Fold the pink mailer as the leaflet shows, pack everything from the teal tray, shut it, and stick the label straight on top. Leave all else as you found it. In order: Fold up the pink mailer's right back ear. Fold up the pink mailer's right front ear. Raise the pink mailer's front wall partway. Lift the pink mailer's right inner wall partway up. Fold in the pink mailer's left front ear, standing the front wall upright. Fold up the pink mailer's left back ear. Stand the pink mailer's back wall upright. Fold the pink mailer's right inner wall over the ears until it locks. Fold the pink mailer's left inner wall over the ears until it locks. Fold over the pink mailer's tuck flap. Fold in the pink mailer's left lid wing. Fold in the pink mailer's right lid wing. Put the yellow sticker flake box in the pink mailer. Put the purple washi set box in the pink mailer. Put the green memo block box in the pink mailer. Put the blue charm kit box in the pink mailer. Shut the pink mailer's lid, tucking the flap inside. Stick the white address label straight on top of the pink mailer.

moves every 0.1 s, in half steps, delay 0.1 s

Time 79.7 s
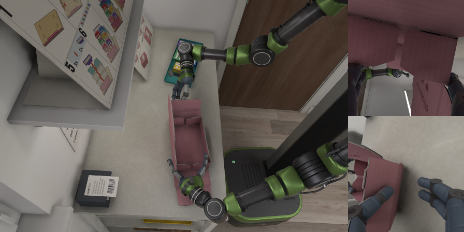C556 R521735426477569432465560572039t500471645i512527647m488528647e606679456 L530737355493524597401512490126t500576645i512428647m488426646e625682327

R510506419490498519500
R509506427499500512500 Li500501500
R510504439505504507500t500499501
R511506451516510504500 Li500501500
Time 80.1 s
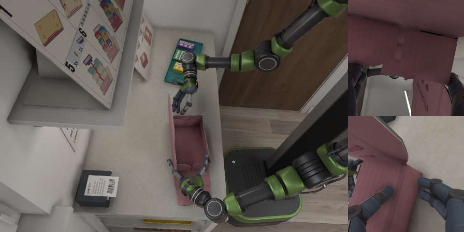C556 R522735413470562427456559568038t500473645i512527647m488528647e611681452 L530737355492524597401511489126t500576645i512428647m488426646e625682327

R512510463524514502500
R511512473532520503500t500497501 Lt500497501i500500501
R508512481538524504500
R504512484542526504500 Li500500501
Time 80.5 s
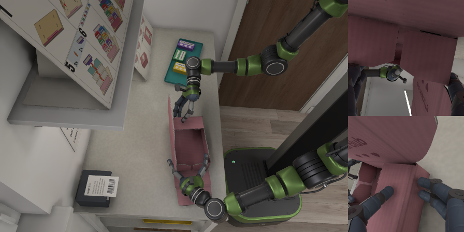C556 R523736406464568436460551576040t500471646i512527647m488528647e619684449 L530737355492524597401511489126t500575645i512428647m488426646e625682327

R499512488544528504500 Lt500498501
R497512490544528504500 Li500501500
R497514490542528506500t500501500 Li500501500
R497516490542526506500
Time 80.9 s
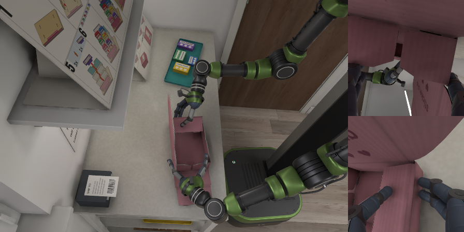C556 R523738405455580460471530591042t500469646i512527647m488528647e628686446 L530737355493524597401511490126t500575645i512426647m488426646e625682327

R497518492542526506500t500502499
R497518492542526506500
R497518494538524506500t500502499
R496514496530518505500t500502500 Li500500501
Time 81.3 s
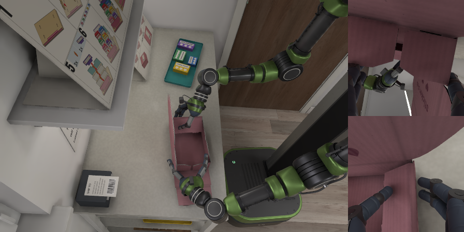C556 R522741404449585486485507599041t500470645i512527647m488528647e632686445 L530737355492524597401511489126t500575645i512426647m488426646e625682327

R498508498t500502500
hold
R500500500502502500500 Li500501500
Li500502500
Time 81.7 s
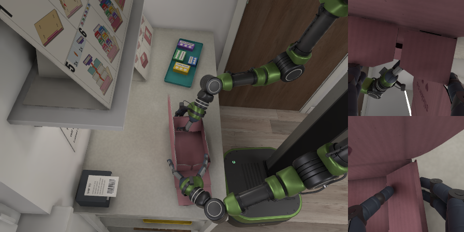C556 R521743403447584501492494600039t500471645i512528647m488528647e633686444 L530737355493524597401511490126t500575646i512425647m488426646e625682327

hold
hold
hold
hold
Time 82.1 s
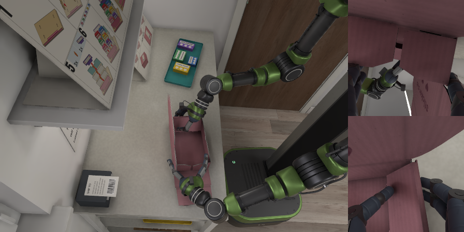C556 R521743403447585501493494600039t500471645i512528647m488528647e633686444 L530737355492524597401511489126t500575646i512426646m488426646e625682327

Li500502500m500502500
L510510503t500491503i500507502m500507502
Lt500482505i500514504m500514504
L512510503t500477506i500517505m500517505
Lt500483504i500514504m500511503
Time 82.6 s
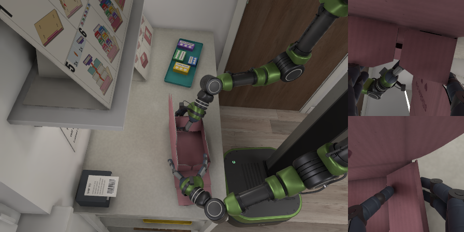C556 R521743403447585501493494600039t500471645i512528647m488528647e633686444 L530737355492524597401511489122t500570647i512429647m488432648e625682327

Rt500500501 Lt500489502m500505501
Lt500494501i500508502m500499499
Lt500497500i500506501m500496498
Lt500500499i500503501m500493498
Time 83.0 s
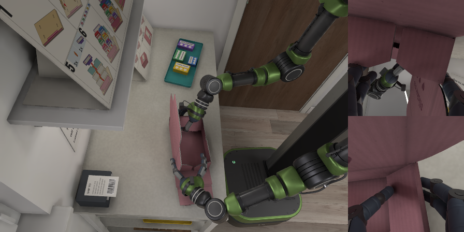C556 R521743403447585501493494600040t500471646i512528647m488528647e633686444 L531737355492524597401511489109t500563649i512432648m488442651e625682328

Lt500502499i500501500m500493498
Lt500503499i500499500m500493498
R500508502499500506500t500502500i500494500m500495500 Lt500504500i500499500m500494499
R500520504498498518500t500502499 Lt500503500i500498500m500495499
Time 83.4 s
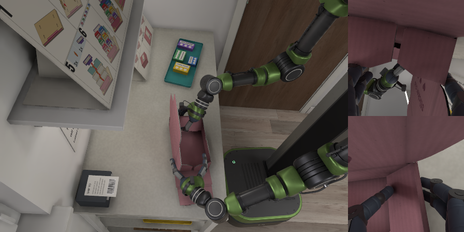C556 R522743403447585501493494600040t500471646i512528647m488528647e633686444 L531737355493524597401511490116t500567647i512432648m488435649e625682328

R499530506498498526500i500499500m500495500 Lt500502500
R501532508495496528500t500507498i500496499m500497499 Lt500499500i500501500
R501528510492494523500t500517495i500489496m500491497 Lt500494501i500504501m500503500
R503518514487490513500t500525491i500482494m500483494 Lt500490503i500507502m500506502
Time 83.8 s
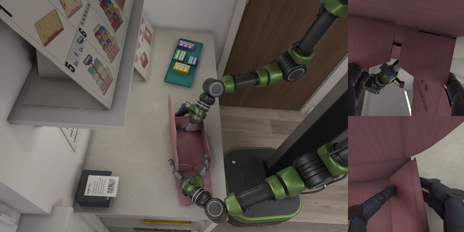C556 R521746404438578499492495600034t500473645i512525647m488524647e636686445 L531737355493524597401511490125t500572646i512430647m488431648e625682328

R501508514480484504500t500523490i500482493m500483493
R501502514476480500500t500518493i500482494m500482494 Lt500495501i500504501m500502500
R499498512474476498500i500483495m500484495 Lt500499500i500502501m500499499
R499496510472474497500t500510497 Lt500501499i500501500m500497498
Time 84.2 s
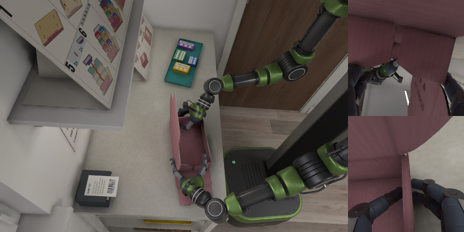C556 R521749406435575487485504599005t500491639i512513643m488513643e637686446 L531737355493524597401511490115t500566648i512431647m488436649e625682328

R499496508472474497500t500512496m500487496 Lt500502499m500496499
R499498506472474497500t500515494i500487495m500487496 Lt500502499i500501500
R500498504t500515494i500489496m500489497
R500498502494496499500t500513494i500490497m500491497 Lt500502500i500499500m500498500
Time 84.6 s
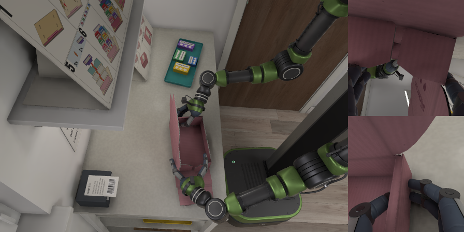C556 R521748407439572467471519594005t500489642i512511644m488510643e632686446 L531737355493524597401511490120t500568646i512431647m488432648e625682328

R500498500506506501500t500512495i500493498m500493498 Lt500502500
R500498500
Lt500499500i500501500m500501499
Rt500513494i500491497m500491497
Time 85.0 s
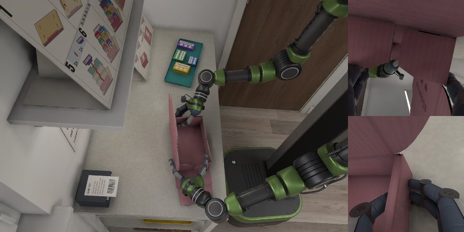C556 R521748407439572466471520594005t500488643i512511644m488511644e632686446 L531737355493524597401511490124t500571646i512430647m488430648e625682328

Lt500498500i500502500
Rt500516493i500489496m500490496
R502498500502502502500t500518492i500488496m500489496 Li500501500
R504498496512510503500t500516493i500490496m500490496
R505496490522518506500t500514494i500492497m500492497
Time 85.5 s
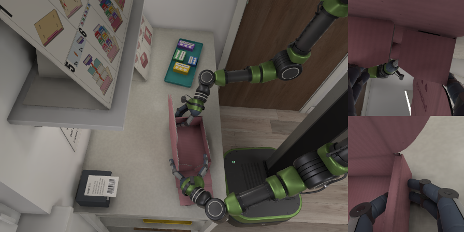C556 R521748407439572467471519594005t500488643i512510645m488510644e632686446 L531737355493524597401511490122t500570646i512431646m488432647e625682328

R507492489527524509500t500512495i500493497m500493497
R507490491529526513500t500508497i500494498m500494498 Lt500501500
R507488493522524520500t500508497i500492497
R505490494514518525500t500507497m500492497 Li500500501
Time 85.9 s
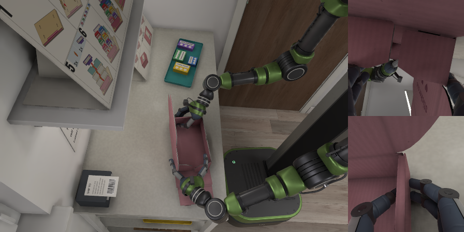C556 R521748406433573484482505598005t500490643i512512645m488512645e638686446 L531737355493524597401511490122t500570646i512430646m488432647e625682328

R504494496505510527500i500490496m500491497 Lt500499500
R504500498502506524500 Lm500499500
R504508500
R504512500499502510500
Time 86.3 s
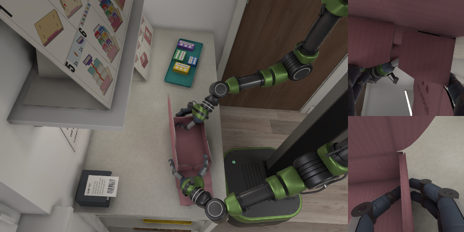C556 R521746406423564494490497599005t500490643i512512646m488512645e643687447 L531737355493524597401511490124t500572645i512429647m488432647e625682328

R502514498
R502516498 L506510503
R502520498
R504524498
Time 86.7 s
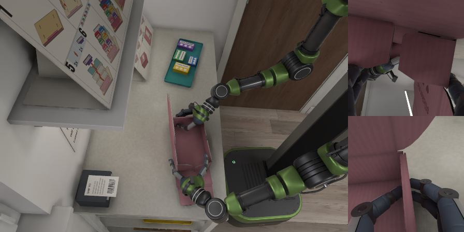C556 R521748406421561495491497600004t500490643i512512646m488512645e643686447 L531737355493524597401511490125t500572645i512428646m488431647e625682328

R504524498500498504500
R504524500i500493497m500493497
hold
hold
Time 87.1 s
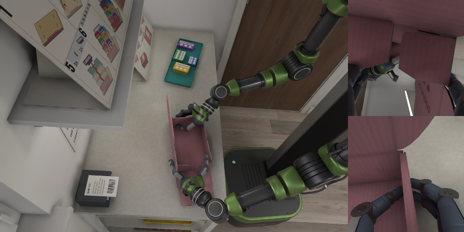C556 R521748406422563496492497600004t500490643i512512646m488512645e642686447 L531737355493524597401511490126t500572645i512429647m488431647e625682327

hold
hold
R504522502495492510500t500509497i500490497m500491497
R504522502493490511500t500512495i500488495m500488496
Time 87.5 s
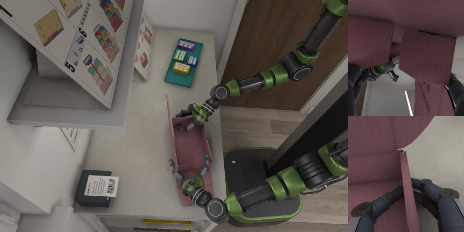C556 R521749405422563497493496600004t500491643i512512646m488512645e642687447 L531737355493524597401511490126t500572645i512429647m488431647e625682327

R504522502493490513500i500487495
R504524504493490513500m500487495
hold
Rt500511495
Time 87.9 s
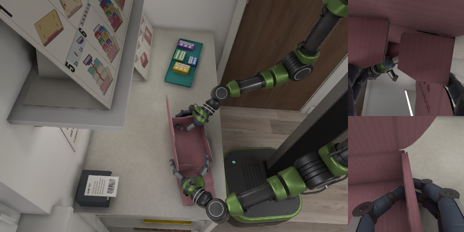C556 R521748405419559495490494599004t500492642i512513646m488513646e642687447 L532737355492524597401511489125t500571645i512427646m488431647e625682328

R505528507490496503500 Li500504501
hold
hold
Lm500501500
hold
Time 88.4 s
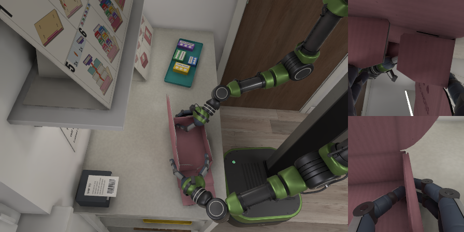C556 R521748405418557495489494599004t500493642i512514646m488514646e643687447 L532737355492524597401511489125t500571645i512427645m488431647e626682328

hold
R504516504492496499500t500509495i500486494m500487495
R502506502492494495500
R502496500491492493500t500508496i500487495m500488496 Lt500501500i500503501m500498500
R504486500488490495500 Lt500499500i500504501m500500501
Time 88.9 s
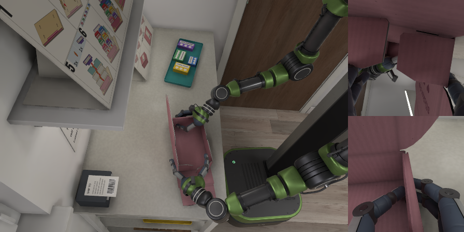C556 R521748405420560496490494599004t500492642i512514646m488513646e642687447 L531738355492524597401511489125t500571645i512427645m488432647e626682328

R504482500t500508497i500489496m500489496
Lt500500501i500504502m500499500
Rt500508496 Lt500502500i500505503
Ri500490496 Li500506503
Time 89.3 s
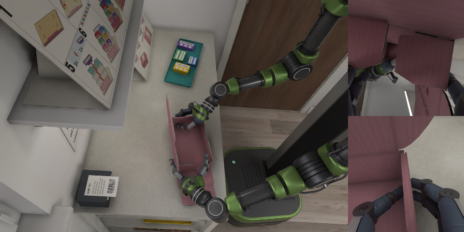C556 R521747405422562491487498599004t500492643i512513646m488514646e643687447 L531738356492524597401511489126t500571646i512424644m488431647e626682328

Li500507504
Li500509504
R500500500500500500500 L502500500500500500500i500510504m500499500
Li500511504
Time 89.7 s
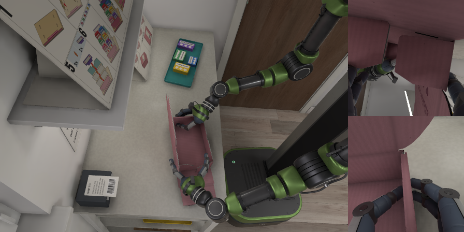C556 R521746405422561491486498599004t500492643i512513646m488514646e643687447 L531738356492524597401512489126t500572645i512424645m488430647e626682328

R502498500 Li500511504
L500500500
hold
Rt500507496i500492497m500491496
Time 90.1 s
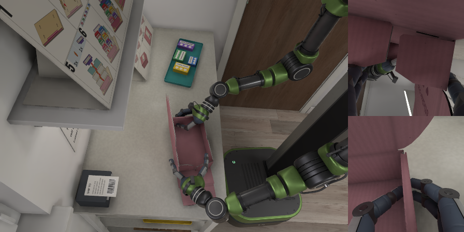C556 R521747405422562491487498599004t500492643i512513646m488513646e643687447 L531737356493524597401513489125t500572645i512431648m488429647e626683328

Rt500505498i500494498m500493497 Li500504501
R502494502496496498500t500506497i500493498m500492497 Li500503501
R502490504493492493500t500508496i500492497m500491496
R500488504491490493500t500509496i500491497m500490496 Li500501500
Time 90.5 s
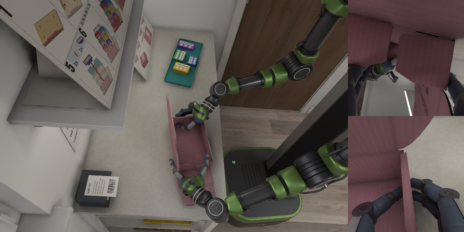C556 R521746405422562490486498599005t500491643i512513646m488513646e643687447 L531737356493524597401512489125t500572645i512432648m488429647e626682328

R500490502t500507497i500494498m500492497 Li500501500
R500494502496496498500t500505498i500496499m500494498 Li500500499
Li500499500
Rt500506497 Li500499500
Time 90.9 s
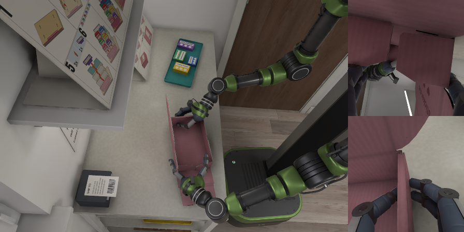C556 R521745405425564485483502598005t500490643i512512646m488513646e642687447 L531737355493524597401512489125t500572645i512432647m488429647e626682328

Rt500507497m500493498 Li500498500
hold
Li500499499
Li500499499
R502500502
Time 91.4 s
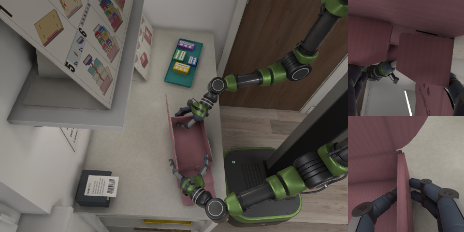C556 R521745405425564485483502598005t500490643i512512646m488513646e642687447 L531737355493524597401512489126t500572645i512430647m488429647e626682328

Li500498499
hold
hold
Li500499500
